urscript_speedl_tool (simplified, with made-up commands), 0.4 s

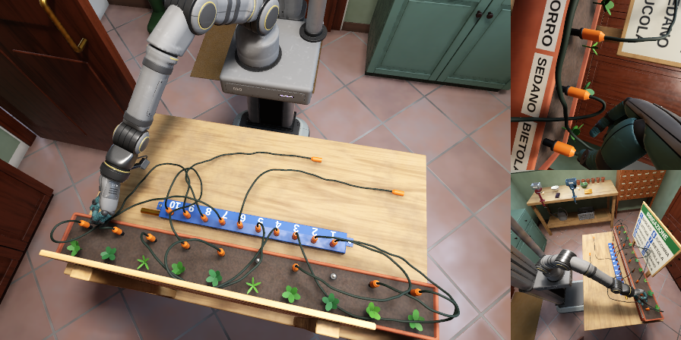R -426 735 226, -78 58 -24, 24 -8 -97, 11, tips 12 22 104, 13 57 105, 5 36 62. Base. Camera 892, -4 91 42, 100 4 0

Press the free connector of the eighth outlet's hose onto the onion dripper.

speedl(in_tool([-0.042, 0.003, -0.110, 0.00, 0.00, 0.00]), a=5)
rq_move(220)
set_thumb([0.000, 0.000, 0.000])
set_index([0.000, 0.000, 0.000])
set_middle([0.000, 0.000, 0.000])
set_base([0.000, 0.000, 0.000])
